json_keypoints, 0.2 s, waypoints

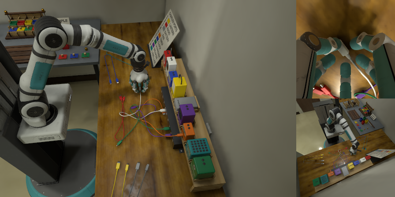R 566 180 22, 3 -4 -100, -3 -100 4, 33, tips 0 -24 146, 23 -8 147, 15 20 147, -15 20 147, -23 -8 147. Base. Camera 507 -609 906, 9 62 -78, 99 -13 1
{"arm": {"points": [562.6, 184.8, 142.2, 566.5, 206.8, 21.3, 565.0, 153.7, 23.3], "thumb": [0.0, -24.2, 146.5], "index": [23.4, -7.8, 146.6], "middle": [14.6, 20.0, 146.6], "ring": [-14.7, 20.1, 147.0], "little": [-23.5, -7.9, 146.7]}, "base": [0.0, 0.0, 0.000]}

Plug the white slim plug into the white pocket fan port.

{"arm": {"points": [562.6, 185.9, 140.1, 566.3, 208.0, 19.2, 564.7, 154.2, 21.3], "thumb": [0.0, -25.0, 146.9], "index": [24.0, -8.2, 147.0], "middle": [15.1, 20.6, 147.0], "ring": [-15.1, 20.7, 147.0], "little": [-24.0, -8.2, 147.0]}, "base": [0.0, 0.3, 0.000]}
